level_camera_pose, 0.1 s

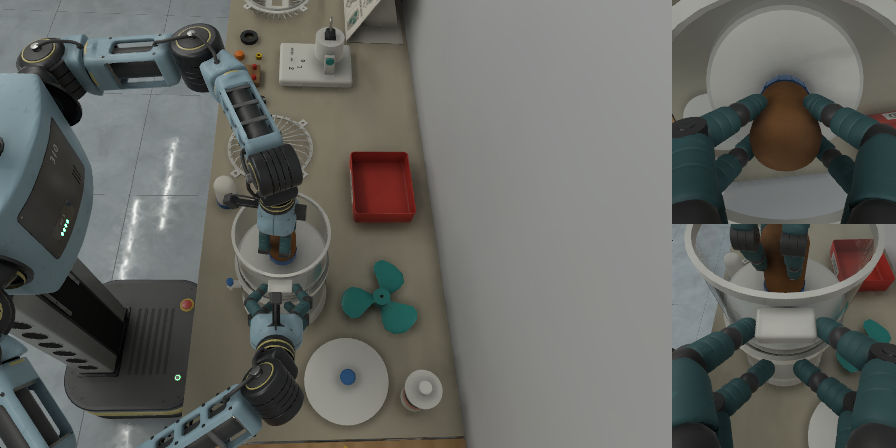R -46 817 301, -2 57 82, 100 0 3, 39, tips 19 -26 131, 19 29 131, -19 15 129, -19 -16 129. L -52 815 421, 0 100 0, 13 0 99, 24, tips 19 21 129, 19 -20 130, -19 -26 131, -19 29 131. Base. Camera 1100, 6 87 49, 100 -7 0
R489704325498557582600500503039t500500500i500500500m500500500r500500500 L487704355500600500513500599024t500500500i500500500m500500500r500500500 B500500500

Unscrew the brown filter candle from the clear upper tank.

R489704326497557582600500503024t500507499i500487497m500501500r500499500 L488703355499600500489500599023t500502500i500498500m500499501r500501501
